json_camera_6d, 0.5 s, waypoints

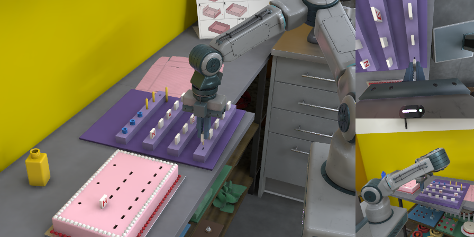R 72 42 1359, 0 87 50, 93 18 -32, 7. Base. Camera 804, 0 -86 -50
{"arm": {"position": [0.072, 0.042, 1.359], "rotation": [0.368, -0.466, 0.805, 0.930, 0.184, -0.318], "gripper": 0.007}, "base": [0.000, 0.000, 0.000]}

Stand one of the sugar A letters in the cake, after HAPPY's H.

{"arm": {"position": [0.010, 0.025, 1.278], "rotation": [0.376, -0.464, 0.802, 0.926, 0.189, -0.326], "gripper": 0.004}, "base": [0.000, 0.000, 0.000]}
